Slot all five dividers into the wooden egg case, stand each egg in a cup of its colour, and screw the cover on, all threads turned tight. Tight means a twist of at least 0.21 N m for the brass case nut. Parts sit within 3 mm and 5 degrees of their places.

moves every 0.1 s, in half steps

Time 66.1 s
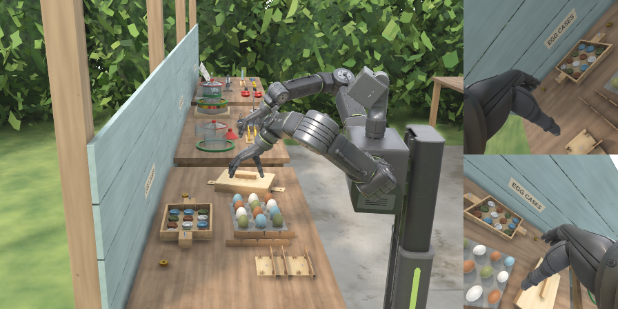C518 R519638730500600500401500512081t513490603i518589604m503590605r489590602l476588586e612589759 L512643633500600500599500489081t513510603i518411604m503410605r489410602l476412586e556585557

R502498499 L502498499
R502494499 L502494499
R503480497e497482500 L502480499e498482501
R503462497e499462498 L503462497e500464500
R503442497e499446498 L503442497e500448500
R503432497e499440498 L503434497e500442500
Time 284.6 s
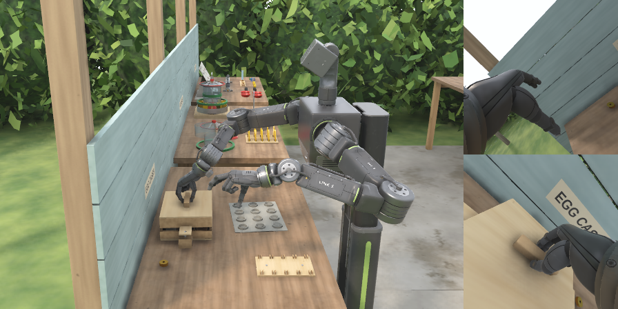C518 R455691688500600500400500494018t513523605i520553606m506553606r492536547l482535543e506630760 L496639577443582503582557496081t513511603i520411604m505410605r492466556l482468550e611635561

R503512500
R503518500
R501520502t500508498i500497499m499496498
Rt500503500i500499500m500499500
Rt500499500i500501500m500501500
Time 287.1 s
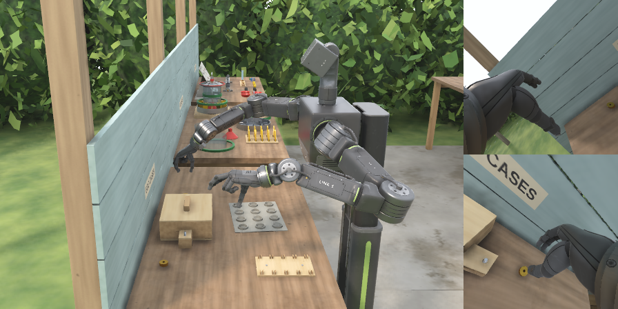C518 R447682748500600500400500509041t512512605i520566606m506566606r492534555l482533550e528621793 L496639578443582503582557496081t513511603i520411604m505410605r492466556l482468550e611635561

R493568576500506500500
R497584547
R499594521
R501596507
R503588503
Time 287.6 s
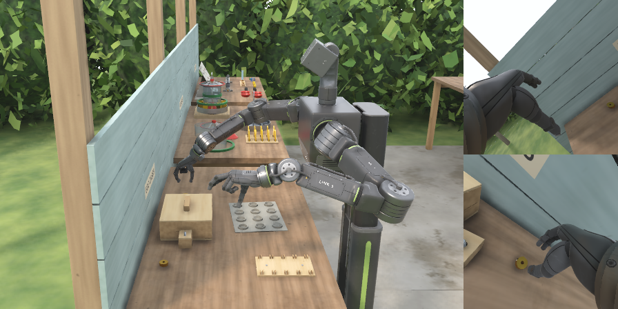C518 R446700758500600500401500511041t512512605i520566606m506566606r492534555l482533550e529627793 L496639578443582503582557496081t513511603i520411604m505410605r492466556l482468550e611635561

R503574500
R503548500
hold
hold
R503502500
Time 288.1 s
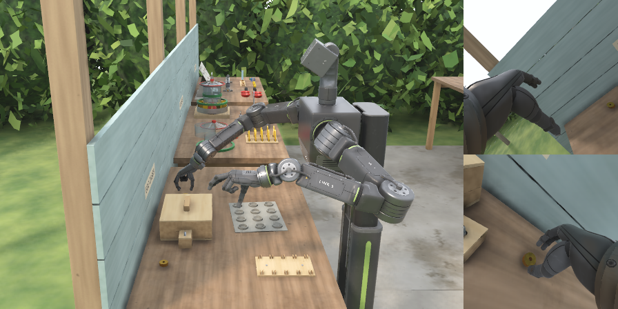C518 R446708758500600500401500511041t512512605i520566606m506566606r492534555l482533550e528631790 L496639578443582503582557496081t513511603i520411604m505410605r492466556l482468550e611635561

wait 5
R500498500
hold
hold
hold
R503516500e492502494
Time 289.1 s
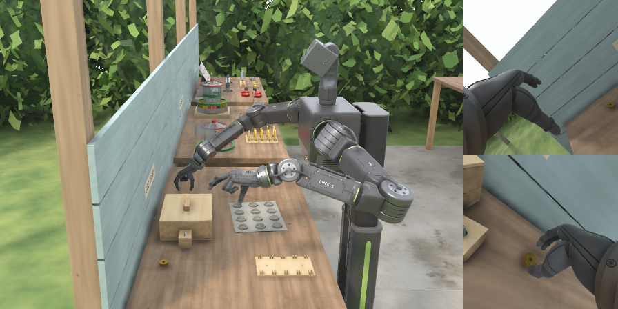C518 R446708758500600500401500511041t512512605i520566606m506566606r492534555l482533550e528632790 L496639578443582503582557496081t513511603i520411604m505410605r492466556l482468550e611635561

R501534502t500503500i500497500m500497500
R501544502t500505500i500494500m500494500
R501544502t500505500
R503532500t500505500i500494500m500494500
Rt500505500i500494500m500494500
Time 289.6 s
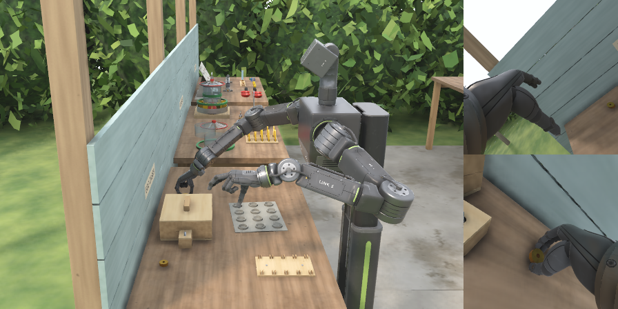C518 R446715758500600500401500511030t513517605i520560606m506560606r492534555l482533550e527634788 L496639578443582503582557496081t513511603i520411604m505410605r492466556l482468550e611635561

Rt500504500i500494500m500494500
Rt500502500i500494500m500499500
Rt500504499i500498499m500498499
Rt501512497i499496498m499495498r500500499l500500499
Rt502518495i499493497m499492497r500500497l500500498
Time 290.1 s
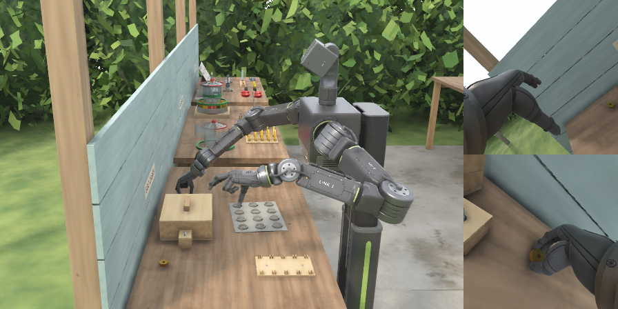C518 R446716758500600500401500511024t513520604i520556605m505557605r492534555l482533549e527635788 L496639578443582503582557496081t513511603i520411604m505410605r492466556l482468550e611635561

Rt501514497i499494499m499493498
Ri499494499l501500498
Rr500500498l501501498
R501496502i499493498r500500498
R501474502t501514496r500500498l500500498
R501446502m500493497r500500498l500500498
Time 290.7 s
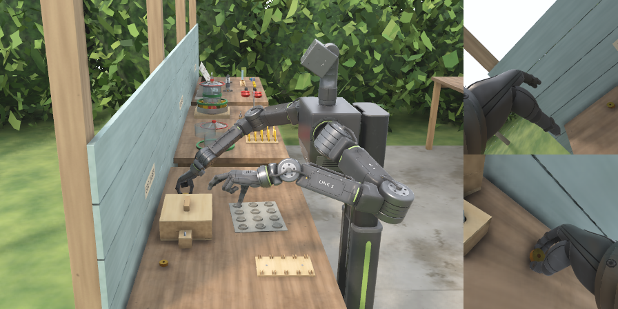C518 R446714758500600500401500511023t512521604i520555605m505557606r492533550l483534546e527635788 L496639578443582503582557496081t513511603i520411604m505410605r492466556l482468550e611635561

R501418502t501515496r500500498
R503402500i498492498l500500498
R502394499t501517495m500492497r499501498
R503390497t502518495i498491497m500491497l500501499e508452519
R504390489500492500500e511448520
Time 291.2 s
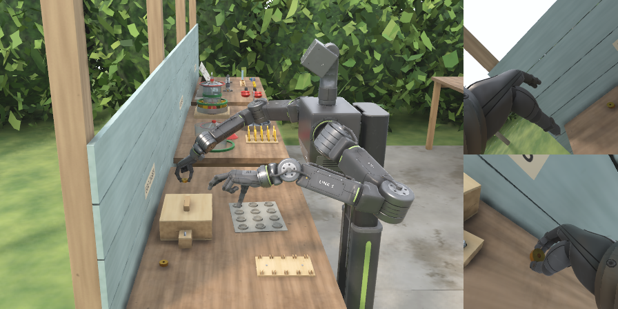C518 R446695758499600500401499511022t512521604i520555605m505556605r491534548l482534543e529627793 L496639578443582503582557496081t513511603i520411604m505410605r492466556l482468550e611635561

R508394475500484500500r500501499l500501499
R516414456502470499500
R520438439502460499500
R523464427500452500500
R524482423499448498500
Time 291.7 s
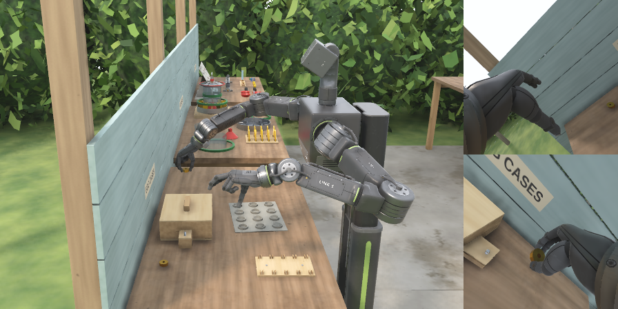C518 R448682749500600501400500492022t512521604i520555605m505556605r492535547l482535543e531620795 L496639578443582503582557496081t513511603i520411604m505410605r492466556l482468550e611635561

R525494420499446498500
R525506420500446500500
R524528423498448501500
R521552431498454501500
R516566450499468498500e479522478
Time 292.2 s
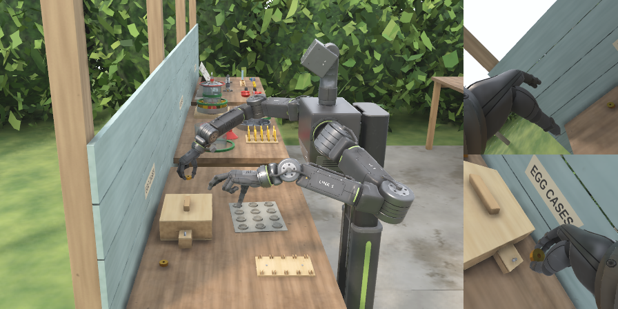C518 R452686733500600500410500456022t512521604i520555605m505556605r492535547l482535543e528622792 L496639578443582503582557496081t513511603i520411604m505410605r492466556l482468550e611635561

R511568470499480498500e479520478
R505550488t501518495r500501500e489516486
hold
hold
hold
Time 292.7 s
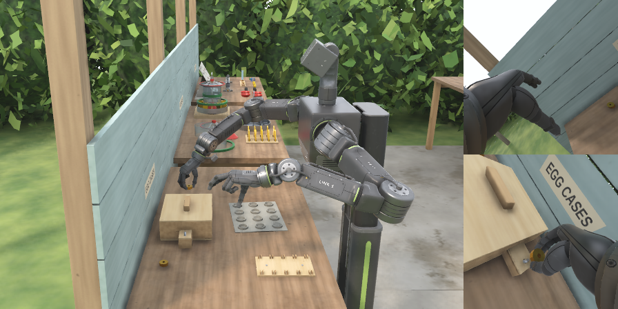C518 R453694730500600500413500450022t512521604i520555605m505556605r492536547l482535543e525625790 L496639578443582503582557496081t513511603i520411604m505410605r492466556l482468550e611635561

hold
hold
R503510500
R504522499
R504530499
R504534499
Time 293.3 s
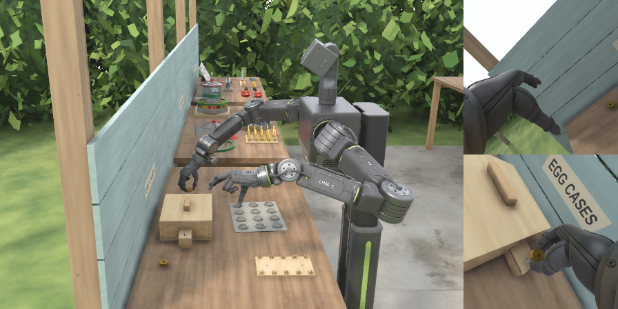C518 R453697730500600500413500450022t512521604i520555605m505556605r492536547l482535543e525626789 L496639578443582503582557496081t513511603i520411604m505410605r492466556l482468550e611635561

R503530500500500503500
R503526500
R503522500
R503520500500502500500
R503514500500516500500
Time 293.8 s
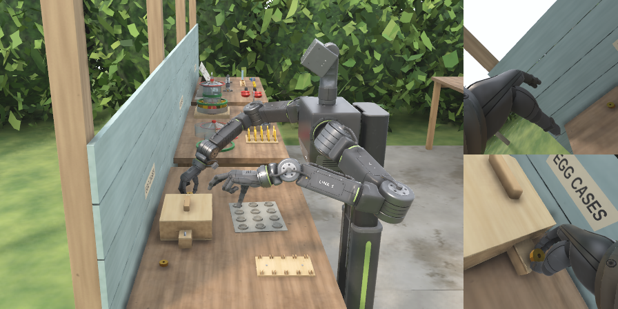C518 R454702730500600500413500450022t512521604i520555605m505556605r492536547l482535543e525629788 L496639578443582503582557496081t513511603i520411604m505410605r492466556l482468550e611635561

R502508499500530500500
R500502500500540500500
R500502500500546500500
R498500501500548500500
R500500503501550502500e493516488
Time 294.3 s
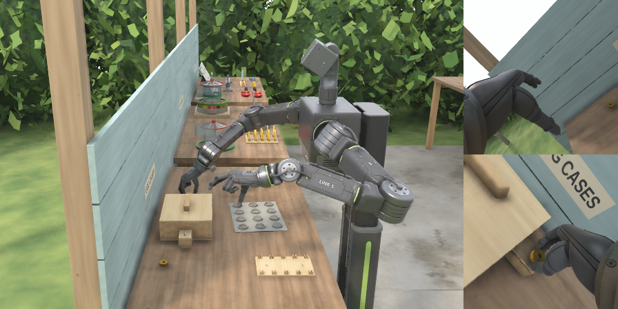C518 R454703730500600500403500476022t511521604i520555605m505556605r492536547l482535543e525632787 L496639578443582503582557496081t513511603i520411604m505410605r492466556l482468550e611635561

R501500502501550502500
R501500502501550502500
R501500502500548500500
R501500502500548500500
R501500502500548500500
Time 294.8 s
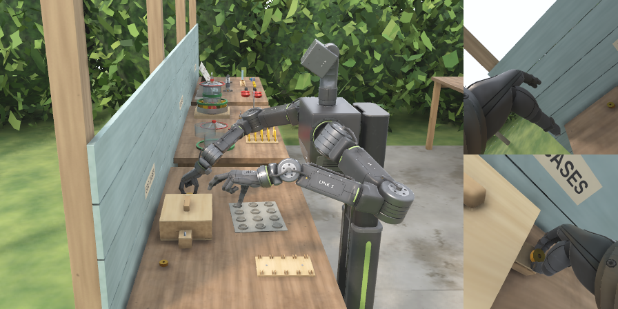C518 R453703730500600500400500509022t510521604i520555605m505556605r492536547l482535543e523635784 L496639578443582503582557496081t513511603i520411604m505410605r492466556l482468550e611635561

R501500502500550500500
R501500502500550500500
R501500502500548500500
R503500503501548502500e480508470
R503500503500548500500t503514497i499494499m500493498e476500468
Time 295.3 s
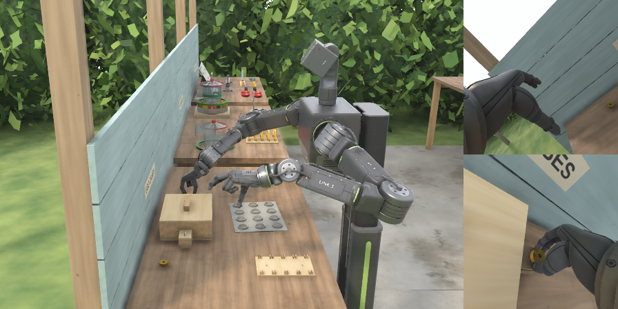C518 R453703730500600500409500541022t511521604i520555605m505556605r492536547l482535543e520639779 L496639577443582503582557496081t513511603i520411604m505410605r492466556l482468550e611635561

R501500502500548500500t501505499i500498499m500498499e469486466
R503498500500546500500t500499500i500501500m500501500e464470465
R504498502500534500500t500499500m500501500e467462473
R504496502t500498500i500501500m500501500
Rt500497500i500502500m500502500
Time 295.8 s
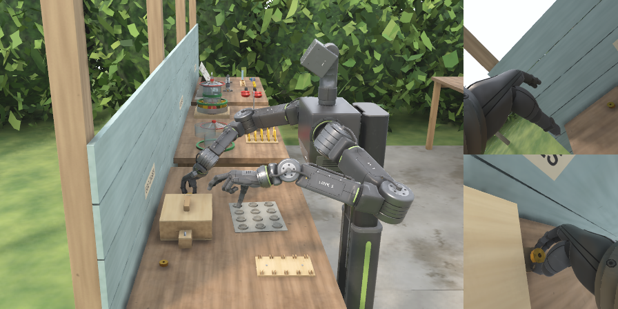C518 R453703730500600500421500562027t510519604i520557605m505559606r492536547l482535543e515634774 L496639577443582503582557496081t513511603i520411604m505410605r492466556l482468550e611635561

hold
Rt500499500i499501500
hold
hold
L482518507501498494500i500502501
Ri500500499 L461538512501496489500t500497501i500504501m500503500
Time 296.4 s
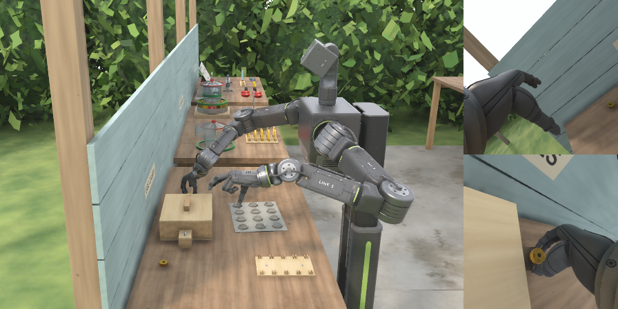C518 R454703730500600500421500562030t510517604i519559605m505560606r492536547l482535543e514633774 L495639578443582503582557496081t513511603i520411604m505410605r492466556l482468550e611635561

L433564519503492482500t500495501i500505501m500502500
Ri500499499 L412584526504490476500t500483503i500510502m500508501r500500498l500500498e390436451
L402596529504488473500t500497501i500503500m500504500r500500499l500499500e361402451
L400600536504488473500t500497500i500503500m500504500r500500501e339384462
L402602542503488472500t500501499i500501499m500504500r500500501l500500501e323388483
